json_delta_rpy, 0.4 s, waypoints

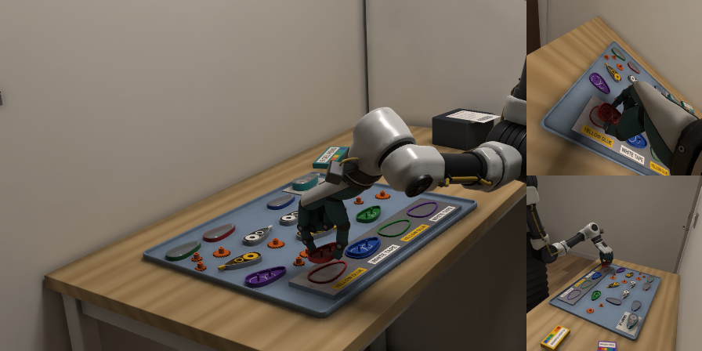R 401 -366 63, 0 0 -100, 20 -98 0, 21, tips 16 22 124, 15 72 126, 6 44 64, -10 42 57, -22 41 52. Base. Camera 1128 418 546, -58 -75 -31, -77 63 -8

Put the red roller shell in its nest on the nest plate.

{"arm": {"position": {"x": -1.0, "y": -0.5, "z": -6.5}, "grip": 0.06, "thumb": {"thumb_x": -1.0, "thumb_y": 8.0, "thumb_z": -1.0}, "index": {"index_x": 0.9, "index_y": -8.7, "index_z": -1.7}, "middle": {"middle_x": 0.0, "middle_y": 0.0, "middle_z": -0.1}, "ring": {"ring_x": -0.3, "ring_y": -0.6, "ring_z": 0.7}, "little": {"little_x": 0.3, "little_y": 0.0, "little_z": -0.1}}, "base": {"forward": 0.2, "left": 0.1, "turn_left": 0.0}}
